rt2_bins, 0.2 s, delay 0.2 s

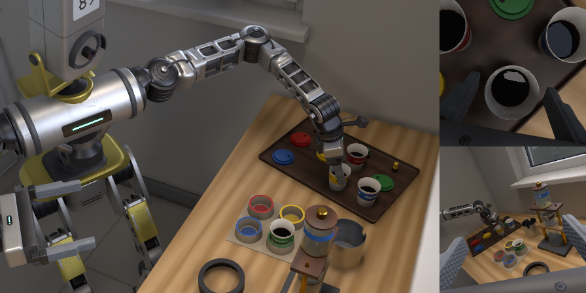R 434 -141 389, 23 97 -7, 96 -24 -14, 110. L 383 577 68, 23 24 -94, 73 -68 0, 75. Base. Camera 1036 -279 1025, -62 43 -65, 57 82 0

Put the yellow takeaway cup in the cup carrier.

0 128 128 128 128 128 128 0 128 127 128 128 128 128 126 128 128 128
